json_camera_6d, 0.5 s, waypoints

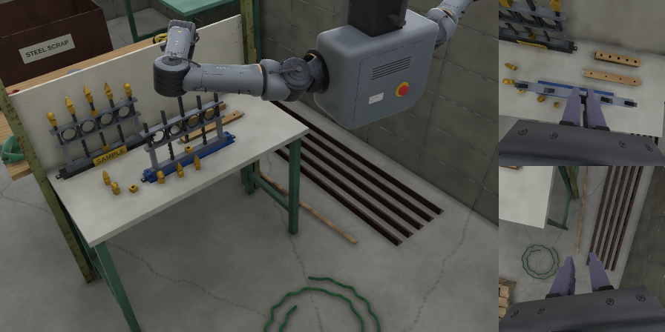R 472 -539 1916, -17 64 75, 51 -59 63, 27. L -271 -305 1725, -24 42 87, 80 -43 42, 11. Base. Camera 1260, -5 -75 -66
{"right": {"position": [0.472, -0.539, 1.916], "rotation": [-0.842, -0.489, 0.229, 0.511, -0.588, 0.626], "gripper": 0.027}, "left": {"position": [-0.271, -0.305, 1.725], "rotation": [-0.551, -0.799, 0.239, 0.800, -0.426, 0.421], "gripper": 0.011}, "base": [0.000, 0.000, 0.000]}

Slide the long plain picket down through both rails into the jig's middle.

{"right": {"position": [0.472, -0.539, 1.916], "rotation": [-0.842, -0.489, 0.228, 0.511, -0.588, 0.627], "gripper": 0.027}, "left": {"position": [-0.270, -0.279, 1.748], "rotation": [-0.551, -0.799, 0.239, 0.801, -0.426, 0.422], "gripper": 0.000}, "base": [0.000, 0.000, 0.000]}
